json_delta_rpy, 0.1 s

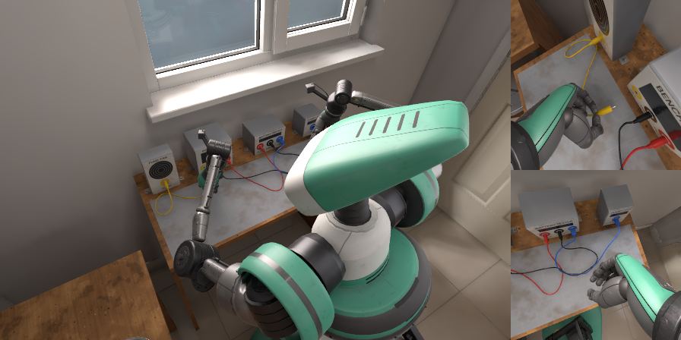R 418 -313 929, -9 55 -83, 48 -70 -53, 13, tips 15 33 124, 21 61 125, 4 61 125, -13 61 121, -28 63 109. L 584 10 809, 13 -51 -85, -20 -85 48, 0, tips 18 -37 106, 19 -53 108, 7 -45 63, -10 -43 57, -22 -42 52. Base. Camera -48 397 1648, 51 -47 -73, -67 -75 2

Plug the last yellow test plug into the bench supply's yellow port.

{"right": {"grip": 0.13}, "left": {"position": {"x": 0.3, "y": 0.0, "z": -0.5}, "rotation": {"roll": 0.0, "pitch": -0.1, "yaw": 0.2}}}
